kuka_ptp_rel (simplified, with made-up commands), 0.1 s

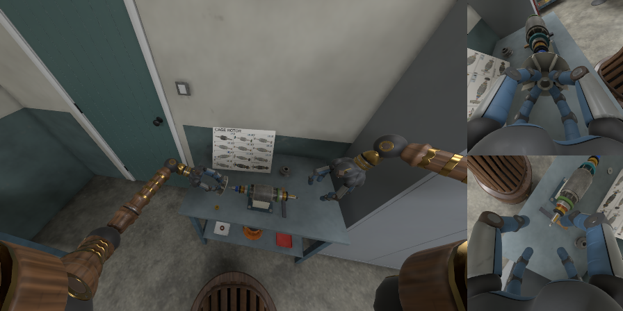R joints 89 94 -104 120 110 -64 41, 495 -400 287, 0 42 -91, 95 -28 -13, 90, tips 0 -55 179, 55 0 179, 0 54 179, -54 0 179. L joints 58 40 -83 83 104 -79 26, 619 83 128, -16 -89 -42, -94 1 34, 27, tips 0 24 178, 23 0 177, 0 -23 177, -24 0 177. Torso joints 470. Base. Head 0 46. Camera 116 -2 896, 69 0 -72, 0 -100 0

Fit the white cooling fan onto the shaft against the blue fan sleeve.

R: GRIP(89.8)
L: PTP_REL {A1 -0.85, A2 -1.39, A3 1.43, A4 -3.01, A5 2.87, A6 -1.49, A7 -2.97}
L: GRIP(12.4)
